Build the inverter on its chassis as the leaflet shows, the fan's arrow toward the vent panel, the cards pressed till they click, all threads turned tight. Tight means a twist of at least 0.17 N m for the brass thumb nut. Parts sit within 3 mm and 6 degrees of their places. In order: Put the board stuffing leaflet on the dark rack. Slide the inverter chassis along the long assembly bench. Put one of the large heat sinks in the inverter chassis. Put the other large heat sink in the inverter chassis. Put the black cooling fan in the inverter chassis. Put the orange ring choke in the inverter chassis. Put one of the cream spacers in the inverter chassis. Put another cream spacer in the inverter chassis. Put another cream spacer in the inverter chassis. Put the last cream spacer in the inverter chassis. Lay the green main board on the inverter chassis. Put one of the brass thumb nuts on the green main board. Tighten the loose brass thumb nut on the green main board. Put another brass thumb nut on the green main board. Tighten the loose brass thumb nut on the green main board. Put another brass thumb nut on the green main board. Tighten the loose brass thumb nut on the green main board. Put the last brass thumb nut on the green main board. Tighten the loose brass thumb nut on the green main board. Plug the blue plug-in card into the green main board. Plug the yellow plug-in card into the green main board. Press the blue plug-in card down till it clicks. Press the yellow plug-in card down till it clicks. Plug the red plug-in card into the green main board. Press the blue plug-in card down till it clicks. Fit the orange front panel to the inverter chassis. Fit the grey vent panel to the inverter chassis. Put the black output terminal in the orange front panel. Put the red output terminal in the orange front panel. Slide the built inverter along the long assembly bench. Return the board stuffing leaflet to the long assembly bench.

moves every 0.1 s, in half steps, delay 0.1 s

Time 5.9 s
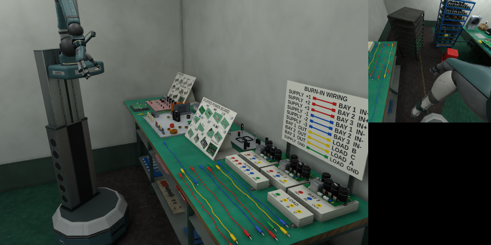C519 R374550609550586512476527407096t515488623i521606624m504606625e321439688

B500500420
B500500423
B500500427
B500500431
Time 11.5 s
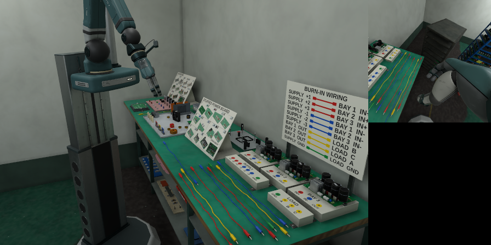C519 R472562538527591531527524407052t515513624i521580626m504581625e404440584

R598528589498452506500t500509499i500493499m500496499
R596528591496454506500t500502500i500499500m500498500
R596528593496454504500t500511499i500493499m500495499
R594528594496456504500t500498500i500502500m500500501
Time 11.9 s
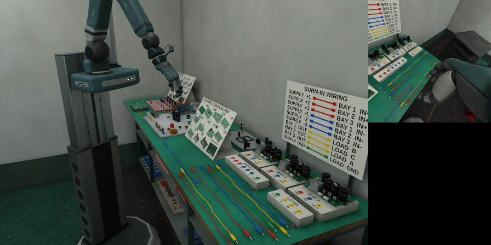C519 R491568555511593535555523420043t515518624i521576625m504577625e417444582

R590528596496456504500m500501500
R586528598496456504500
R584526600494458504500
R581526602494458504500
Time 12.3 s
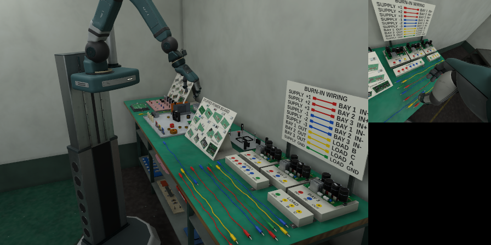C519 R506573571498594533574523437046t515517624i521577625m504578625e428448583

R577526603494458504500
R573526607494460504500
R571526609494460504500
R567526611494460504500
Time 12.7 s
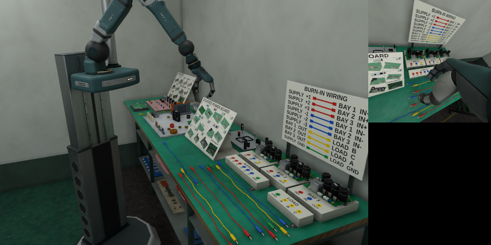C519 R521579592486596526589524461046t515516624i521577625m504578625e441455590

R563526612494462502500
R561524614494462502500
R556524616492462501500
R552524616492462501500
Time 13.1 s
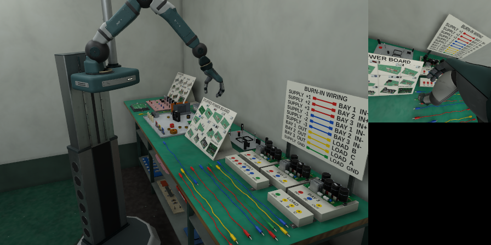C519 R534584614477596515596525486046t515516624i521577625m504578625e453465599

R550524618492462501500
R548524617494464502500
R548524617494464500500
R547524615494466500500
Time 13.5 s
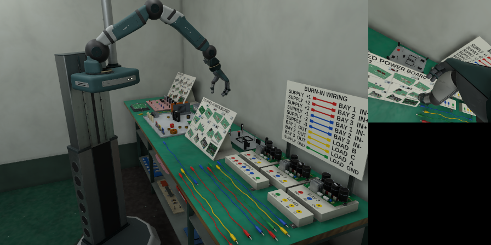C519 R544590637473596503596527511046t515516624i521577625m504578625e461478610

R547524615494466502500
R543530609494468500500
R527544584496474500500
R510556555496484500500
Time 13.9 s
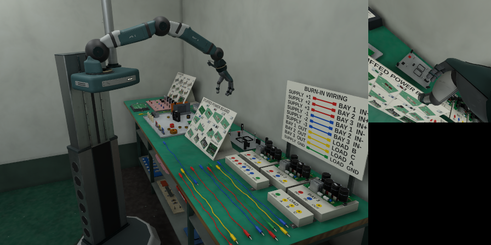C519 R554596660472596491590529532046t515516624i521577625m504578625e467498622

R500550526498492500500
R495536508
R496518502
R496506500500500498500
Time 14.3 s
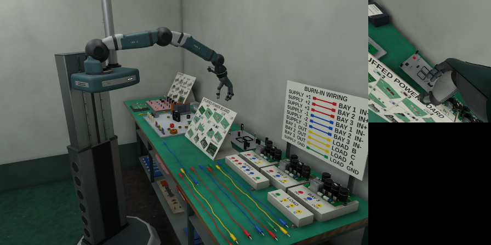C519 R554605665472595488588530537046t515516624i521577625m504578625e469511626

hold
hold
hold
R488512499t500505500i500490500m500490500
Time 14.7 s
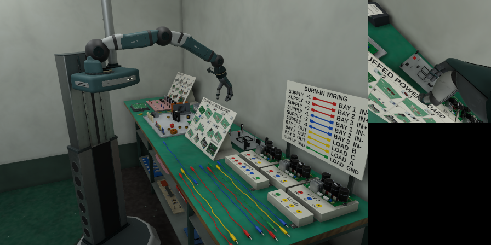C519 R554605665473596488588529537046t515516624i521577625m504578625e469510626

R476526500502500498500
R468534500i500496500m500495500
R470534500502500498500t500504500i500497500m500497500
R478534499
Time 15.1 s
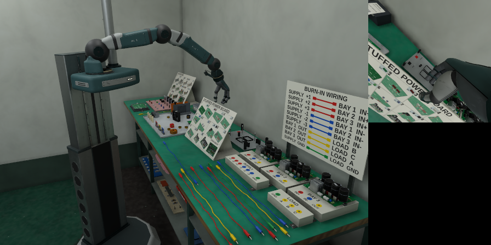C519 R549611665474596489588528537034t515521624i521570625m504570625e468507627

R486532497t500503500i500498500
R490530497t500504500
R490528497t500503500i500498500m500499500
R492526495i500500501
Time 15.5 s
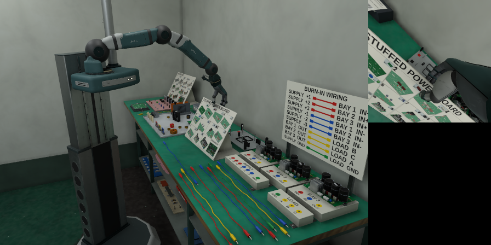C519 R546617665474596489589528537029t515524624i521568625m504568625e468508627

R494520496t500504499i500497499m500498499
R498512498t500501500i500501500m500501500
Rm500501500
hold
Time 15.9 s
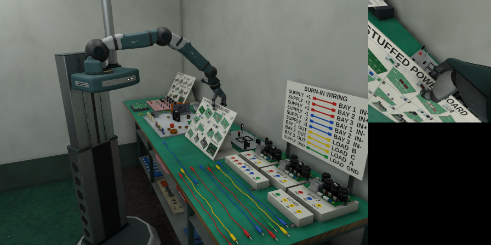C519 R545621664474596489589528537026t515527624i521567625m504568625e469510627

hold
Rt500504500i500495500m500496500
hold
Ri500495500m500496500
Rt500503500i500495500m500496500
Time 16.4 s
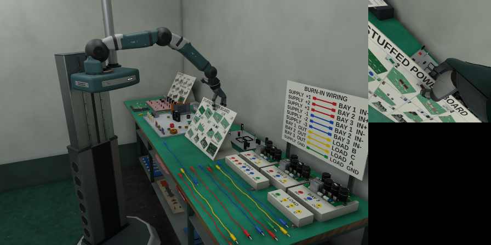C519 R545621664474596489589528537020t516529624i521564625m504565625e469510627

Rt500503500i500495500m500496500
Ri500495500m500496500
Rt499503500i500494500m500495500
Rt499503500i500494500m500496500
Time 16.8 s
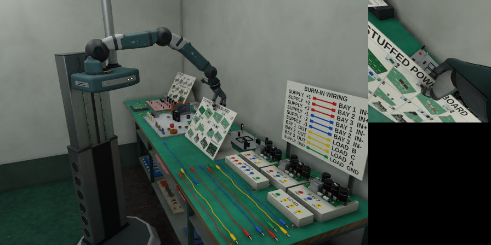C519 R545621664474596489589528537011t516533624i521557626m504560625e469510627

Rt500503500i500494500m500495500
Rt500504500i500495499m500495500
Rt500504500m500495500
Rt500499500i500498500m500495500
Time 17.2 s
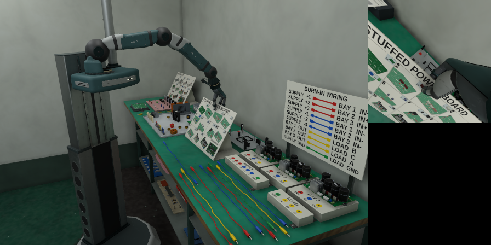C519 R545621664474596489589528537003t515535624i521551625m504554625e469510627

Rt501504498i500496499m500500499
Rt501510496i499492497m500499498
Rt502516494i499490495m500498497
Rm500498499
Rt501514496i499490496m500498499
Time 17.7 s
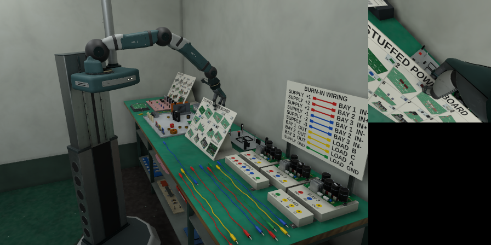C519 R545621664474596489589528537000t515537623i521550625m504552624e469510627

R498496500t501513496
R494494498502500498500
R490494495502500496500t501512496m500497499
R488494495502500496500
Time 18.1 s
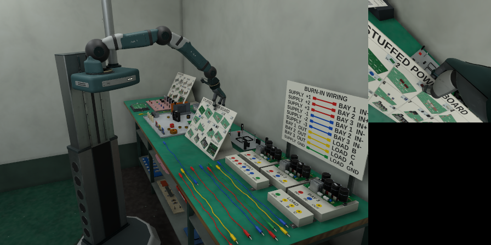C519 R544621664475596490589527537000t515538623i521551626m504552624e468509627

R488494495
R488494495502500498500
R492494497
R496496498500500498500
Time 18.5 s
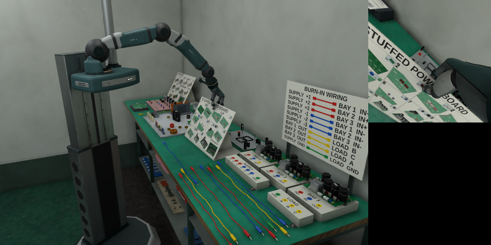C519 R542619663477597491590524537000t515538624i521551626m504552624e468505627

R498498500
hold
hold
hold
R484492493502500494500t502518493i498485493m501495497
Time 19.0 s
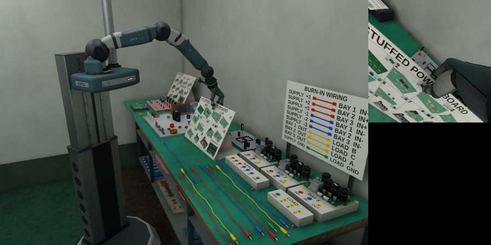C519 R542619663478597491590524538000t515538624i521551626m504552624e467504627

R467484486505500490500t502519492i498484492m501494497
R455480481505500488500t502520492i498483492m501493497
R453480481505500486500
R453482481505500486500
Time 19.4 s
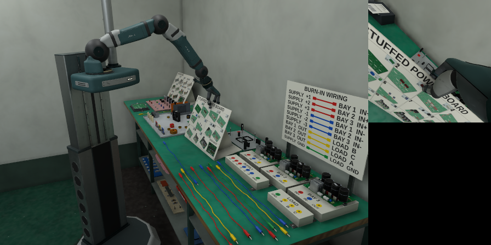C519 R535616660485599494591516538000t515538624i520550625m505551624e465495626

R453482481505500488500
R457478481505500488500
R463468486505500490500
R477456490502500494500
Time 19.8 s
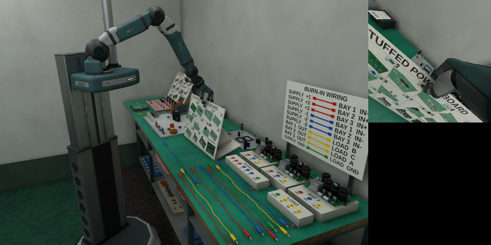C519 R527612656495600498592506539000t514538624i520550625m505551624e461485624

R488446495502500496500
R496440498
R498442498
R500452500
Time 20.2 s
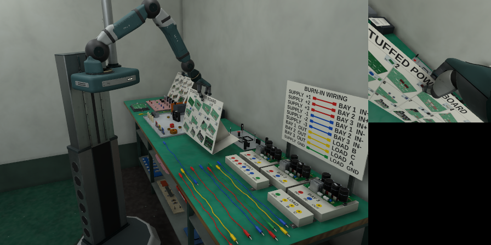C519 R524601656497600499592503539000t514538624i520550625m505551624e456476622

R500464500
R500480500
hold
hold
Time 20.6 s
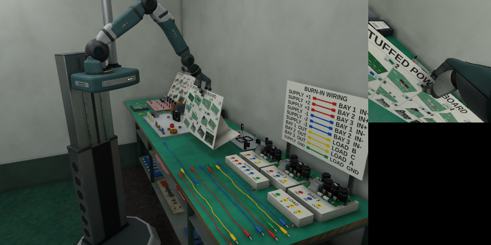C519 R524595656497600499592503539000t514538624i520550625m505551624e453471621

hold
hold
hold
hold
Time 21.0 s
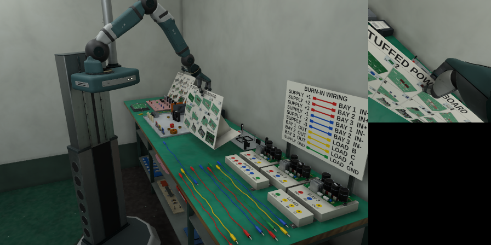C519 R524595656497600499592503539000t514538624i520550625m505551624e453471621

R499474492500502500500t504523491i500482492m500493496
R499448484t504524490m500492496
R500426470500504500500i499482491
R501416458500508500500m499492495
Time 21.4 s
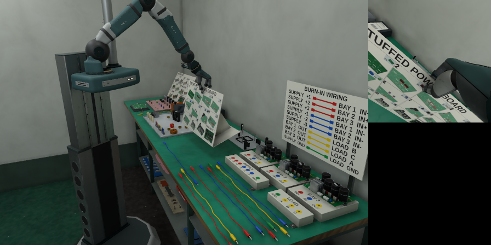C519 R524589653497600499593503537000t514538624i520550625m505551624e450468619

R506418444500510500500
R510424435500512502500i497484492m500492495
R515434427500514502500
R517440421500516500500
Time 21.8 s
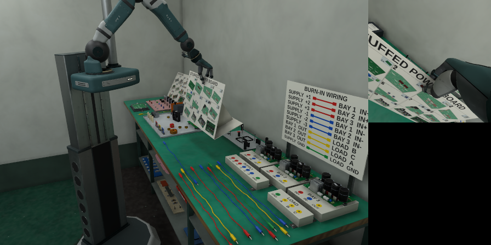C519 R525572642497600500595503530000t515538624i523549625m504552624e442458612

R520444417500516500500
R518446415500518500500
R518446413500518500500
R514448413500516500500
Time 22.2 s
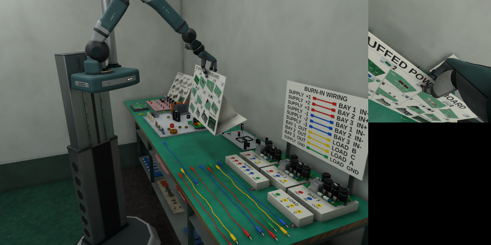C519 R530560623497600500599503516000t515538624i523549625m505552624e435451602

R512450413500516500500
R508450410500518500500
R504452408500518500500
R500456406500518500500
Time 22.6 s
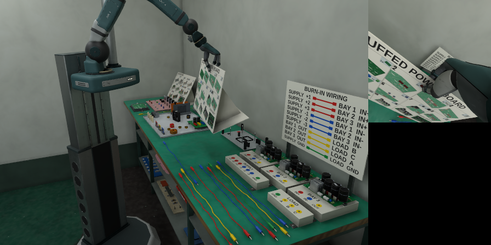C519 R531551607497600501600503505000t515538624i523549625m505552624e432449598

R498458406500518500500t505525489
R494460405500518500500
R492460405500518500500
R488462405500518500500
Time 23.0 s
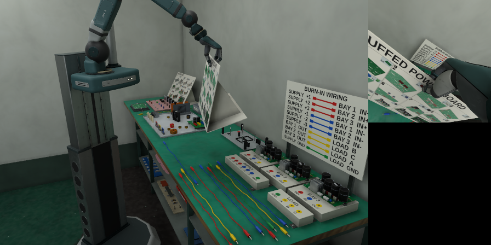C519 R531542588497600501600503491000t516538624i523549625m505552624e427446592

R486464405500518500500
R482468403500518500500
R480472402500520500500
R478476402500520500500
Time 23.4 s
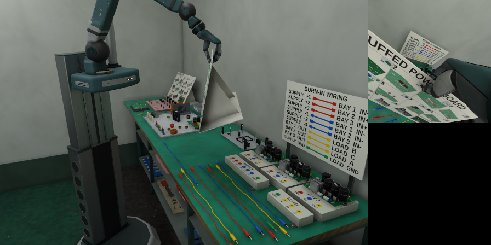C519 R528535569497600502597503477000t516538624i523549625m505552624e422445588

R474480402498520500500
R472482404498518500500
R472484412500518500500
R475488422500516500500
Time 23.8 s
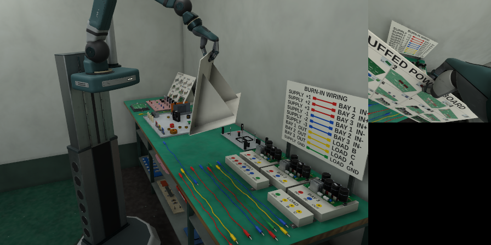C519 R523532549497600502593503464000t516538624i523549625m505552624e420444584

R482492443500512500500
R487494461
R493494480500502500500
R496496494
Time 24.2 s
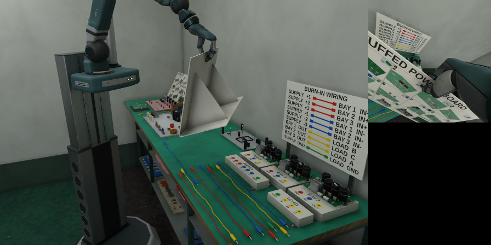C519 R519530539497600502590503457000t516538624i523549625m505552624e419444582

R498498498500500500500
hold
hold
hold
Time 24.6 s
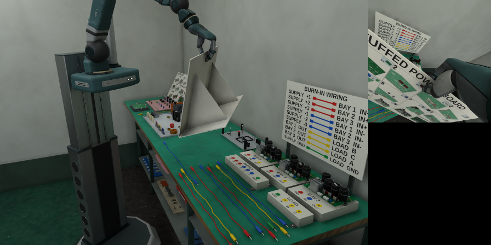C519 R519530538497600502590503457000t516538624i523549625m505552624e419444581

B500500497
B500500487
B500500472
R498498498 B500500457
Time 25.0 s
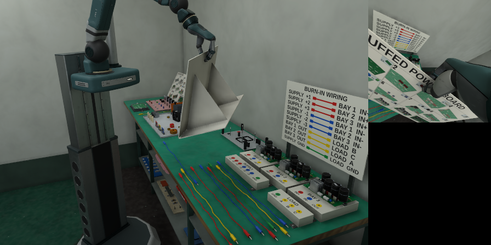C519 R518530535497600502589503455000t516538624i523549625m505552624e418444581

Rt505524489m500490494 B500500445
B500500436
R498498498 B500500429
B500500425
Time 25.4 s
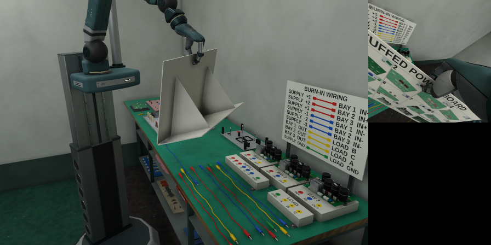C519 R504530513498600502580503441000t516538624i523549625m504551624e414444575

B500500423
R498498500 B500500426
B500500431
B500500439
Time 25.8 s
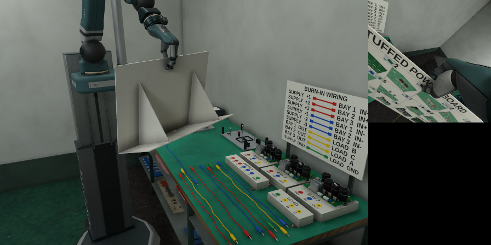C519 R478530485498600503563503423000t516538624i523549625m504551624e406444567

Ri496483491m501492495 B500500450
R500498502 B500500463
B500500477
R502498502 B501500490
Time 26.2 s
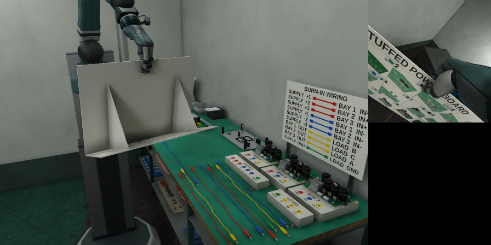C519 R464530475499600503554503416000t516538624i522550625m504551623e401444564

R502498502 B504500499
B510500501
B518500501
B525500500
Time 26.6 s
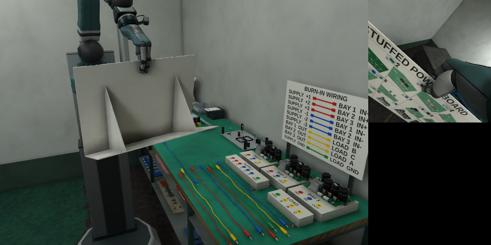C519 R465530472499600503554503416000t516538624i522550625m504551623e402444560

B532500500
B539500500
B545500500
B550500500
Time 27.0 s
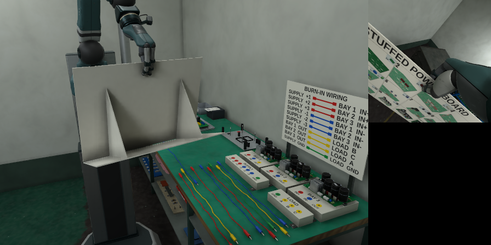C519 R470530457499600503554503416000t516538624i522550625m504551623e408444546

B555500500
B561500499
B565500499
Rt503524490i497482491 B568500500
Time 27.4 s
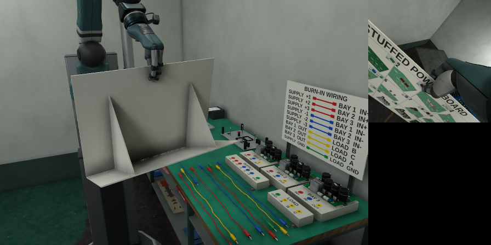C519 R477530436499600503554503416000t516538624i522550625m504551623e414444529

R500498498 B570500500
B572500500
B574500499
B575500500
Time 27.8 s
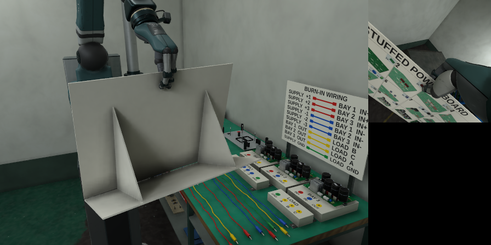C519 R489530404499600503554503416000t516538624i521550625m504551623e426444493

B574500500
B573500500
B572500499
B570500500
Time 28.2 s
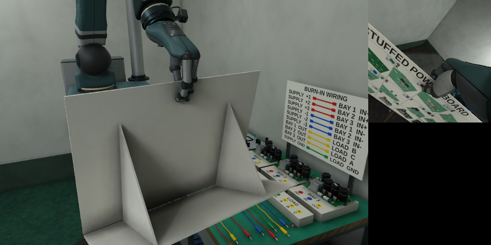C519 R498530378499600503554503416000t516538624i521550625m504551623e434444471

B567500500
B563500500
B559500499
B555500500
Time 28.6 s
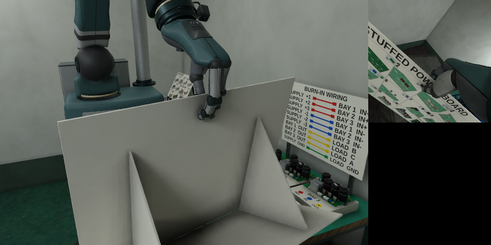C519 R507530351499600503554503416000t516538624i521550625m504551623e443444444

B549500500
B543500500
B537500500
B531500500
